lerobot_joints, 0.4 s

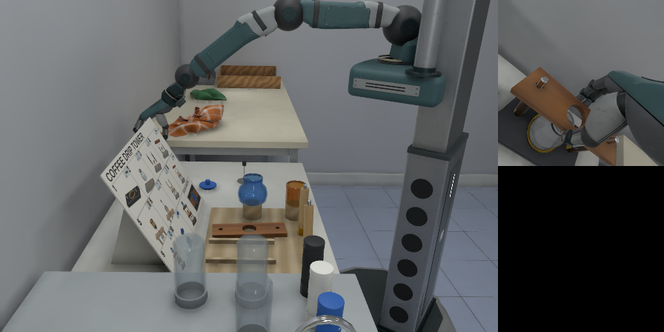R joints -35 79 49 15 0, 673 445 148, 0 1 -100, 82 57 1, 53, tips 15 14 124, 23 82 125, 6 82 125. Torso joints 753. Base. Camera -341 1360 600, 53 -76 -37, -82 -58 2
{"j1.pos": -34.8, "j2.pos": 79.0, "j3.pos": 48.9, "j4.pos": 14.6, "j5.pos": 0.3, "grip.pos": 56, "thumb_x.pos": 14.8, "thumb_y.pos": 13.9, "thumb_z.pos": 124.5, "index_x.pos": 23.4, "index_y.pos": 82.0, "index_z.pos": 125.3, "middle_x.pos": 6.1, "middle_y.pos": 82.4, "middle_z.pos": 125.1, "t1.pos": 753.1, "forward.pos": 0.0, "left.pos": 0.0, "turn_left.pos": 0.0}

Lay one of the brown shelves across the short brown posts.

{"j1.pos": -34.8, "j2.pos": 79.1, "j3.pos": 49.0, "j4.pos": 14.5, "j5.pos": 0.3, "grip.pos": 77, "thumb_x.pos": 14.8, "thumb_y.pos": -0.9, "thumb_z.pos": 124.5, "index_x.pos": 23.6, "index_y.pos": 95.4, "index_z.pos": 125.4, "middle_x.pos": 6.1, "middle_y.pos": 95.8, "middle_z.pos": 125.1, "t1.pos": 753.0, "forward.pos": 0.0, "left.pos": 0.0, "turn_left.pos": 0.0}
